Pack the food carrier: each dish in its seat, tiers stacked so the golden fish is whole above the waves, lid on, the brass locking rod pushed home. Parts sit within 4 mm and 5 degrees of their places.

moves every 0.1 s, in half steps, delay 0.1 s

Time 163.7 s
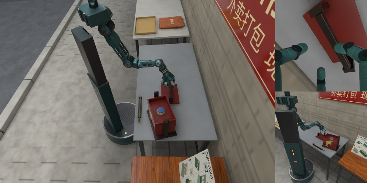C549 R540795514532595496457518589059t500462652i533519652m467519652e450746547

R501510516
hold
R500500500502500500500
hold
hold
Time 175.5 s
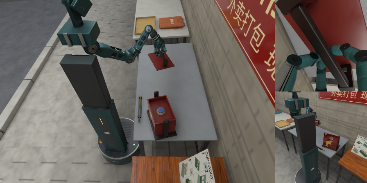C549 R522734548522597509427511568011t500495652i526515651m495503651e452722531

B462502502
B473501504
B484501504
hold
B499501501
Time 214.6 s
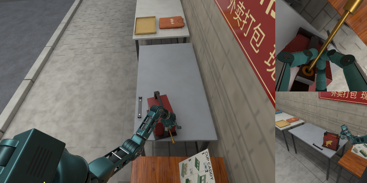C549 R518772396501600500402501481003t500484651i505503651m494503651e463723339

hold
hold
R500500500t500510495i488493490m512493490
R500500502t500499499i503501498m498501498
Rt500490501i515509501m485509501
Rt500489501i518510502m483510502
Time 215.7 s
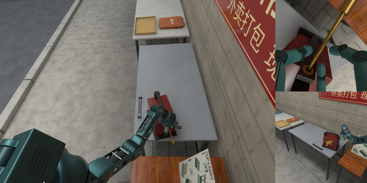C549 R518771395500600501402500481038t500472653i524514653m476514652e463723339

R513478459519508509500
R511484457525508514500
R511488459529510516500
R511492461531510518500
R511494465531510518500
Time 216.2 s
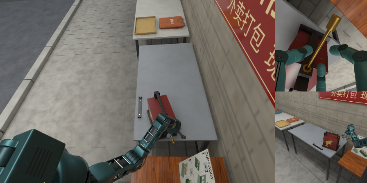C549 R521766385491597523401494488039t500472653i524514653m476514652e465731328

R510496467531512518500
R510498467531512518500
R510500467531510518500
R510500467533510516500
R510500467533512516500
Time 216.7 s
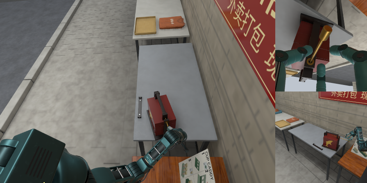C549 R523765377480583551402481493039t500472653i524514653m476514652e466737314

R510500467531512518500
R510502467531510518500
R508506469531510516500
R508508469531512516500
R508512469531512518500
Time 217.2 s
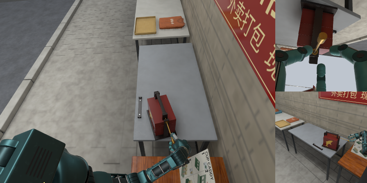C549 R525765370476561576405468496039t500472653i524514653m476514652e464742302

R508516471531510516500
R506520473531510516500
R506524477527510514500
R504528480525510512500
R505526486521508510500
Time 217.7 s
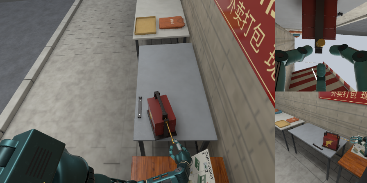C549 R527769363477534591410456494039t500472653i524514653m476514652e460745295

R503524490517506509500
R500522498513504507500
R498522504508504505500
R498514504
R500506502
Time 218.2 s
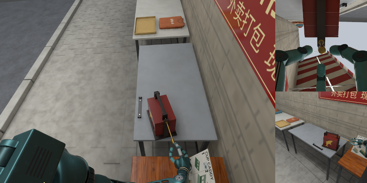C549 R528775362480520596413451492039t500472653i524514653m476514652e460745293

R500502500
hold
Rt500502500i498499500m501499500
R497500510t500502499i497498499
R494502525t500507497i491495496m508495497
R490504531t500502500i498499500m502499500
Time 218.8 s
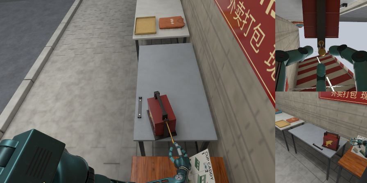C549 R527776363480521596413451492036t500474653i523513653m477513652e460745293

R490504531500498498500t500505499i494497498m506497498
R494502525t500497502i503502502m498501502
R495500518t500499501
R497502510t500498501
hold
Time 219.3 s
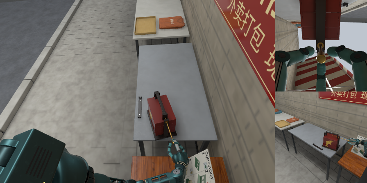C549 R525776370479521596413452492030t500476652i519511652m480511652e459745296

hold
Rt500502500i499499500m502499500
Rt500505500i496498500m505497500
Rt500505500
Rt500505500i496498500m505497500
Rt500505500i496498500m505497500
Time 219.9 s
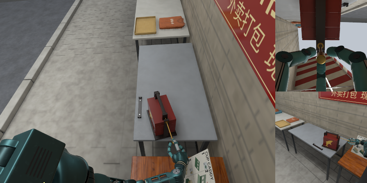C549 R525777370479521596413452492023t500480652i518510652m483510653e459745296

Rt500505500i496498500m505497499
Rt500505500i496497500m502499499
Rt500501500i496497500
Rt500504498i496497498m506496497
Rt500513493i484491490m519489489
Rt500520489i477487484m526485483
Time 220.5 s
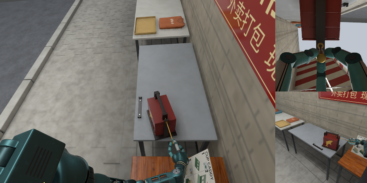C549 R525777370479521596413452492015t500485653i514508653m486508653e459745296

hold
Rt500518490m524486485
hold
R500500500
hold
R497496516496500500500
R495490535494500498500
R492486549492498497500t500520488i475486482m526485482
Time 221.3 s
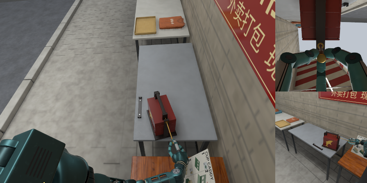C549 R525776371479521595413451492012t500486652i513507652m487507652e459745296

R490486555490498497500t500523486i472484479m529483479
R490488553490500499500
R490492549494500498500
R491496541m528483479
R492500533498500500500
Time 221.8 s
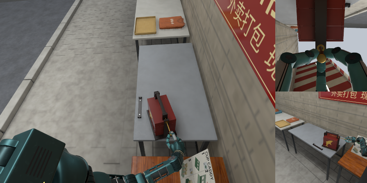C549 R523773384479528594412453495012t500487652i513507652m487507652e460744302

R498502520
R499502508
hold
Rt500524485i470483476m531482476
hold
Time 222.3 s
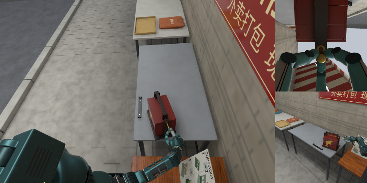C549 R522773389479529593412453495012t500487652i513507652m487507652e460743304

R500502504
R499502508498498500500
R497502512
R497502514
R497502514500500500500
R497502512
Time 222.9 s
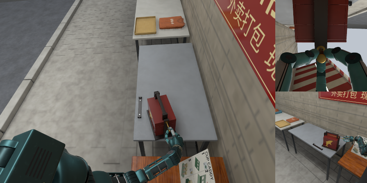C549 R522773391478529593412452494012t500487652i513507652m487507652e461743305

R497502512
R497502512
R497502514
R497502514
R497502514
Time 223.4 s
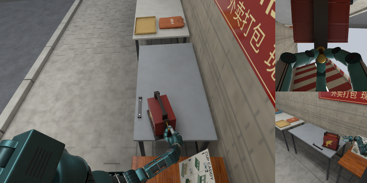C549 R521773394478529593412452494012t500487652i513507652m487507652e461742306

R497502514
R499502514
R499502512
R497502512
R497502514
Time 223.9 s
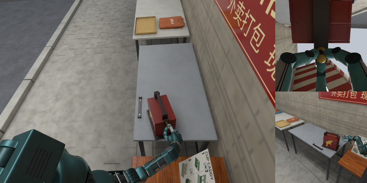C549 R520773397478529593412452494012t500487652i513507652m487507652e461742308

R497502514
R497502514
R497502512
R497502512
R497502514
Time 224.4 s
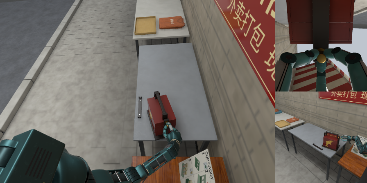C549 R519773400478529593412452494012t500487652i513507652m487507652e461741309

R499502514
R499502514
R497502512
R499502508
hold
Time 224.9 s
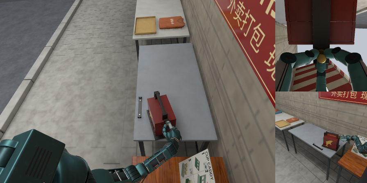C549 R519773403478529593412452494012t500487652i513507652m487507652e462740311

R498502506
hold
Rt500520489i474486482m525485483
Rt500508496i489494494m510494495
R499502508t500499500i501500500m500500501
Rt500499500m499500500
Rt500498500i501501500m499501500
Rt500498499i501501499m499501499
R498502504t500495500i504502500m495503500
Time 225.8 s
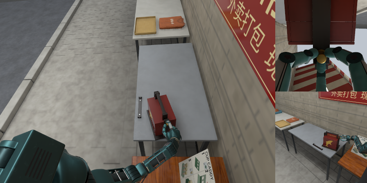C549 R519773403478529593412452494016t500484652i515509652m486508652e462740311

R501502490t500489500i510506500m489506501
R506500473t500486501i513507501m483510501
R513492453t500489500m487507500
R515484439m494503500
R515476431i502501500
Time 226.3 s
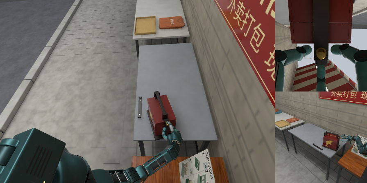C549 R520773398478529593412452494045t500470652i526515653m472516652e461742308

R513466435t500499500m501499500
R512462447
R509462459
R508466469
R506474475
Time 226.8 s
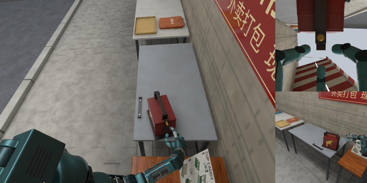C549 R523763382479529593412453495048t500468652i528516653m472516652e460744301

R503484486
hold
R500500500
hold
hold
hold
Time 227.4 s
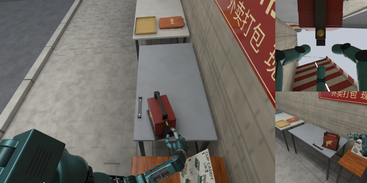C549 R524761379478529593412452494048t500468652i528516653m472516652e460744300

hold
hold
hold
hold
hold
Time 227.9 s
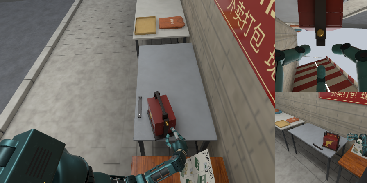C549 R524761379478529593412452494048t500468652i528516653m472516652e460744300

hold
hold
hold
hold
hold
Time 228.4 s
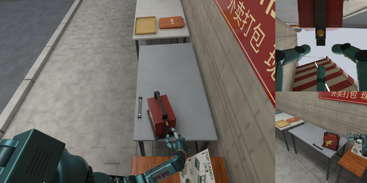C549 R524761379478529593412452494048t500468652i528516653m472516652e460744300

done
